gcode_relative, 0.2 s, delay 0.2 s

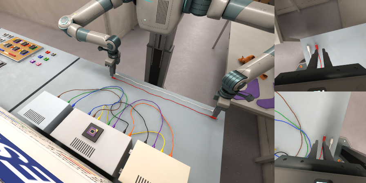R 408 -182 80, 3 -17 -98, -100 -10 -1, 19. L 404 543 78, 2 17 -99, 100 -8 0, 19. Base. Camera 932 290 729, -55 -28 -78, -46 89 1

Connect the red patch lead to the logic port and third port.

T1 G91 G1 X-0.2 Y0.0 Z-0.6
T2 G91 G1 X0.0 Y0.5 Z0.2
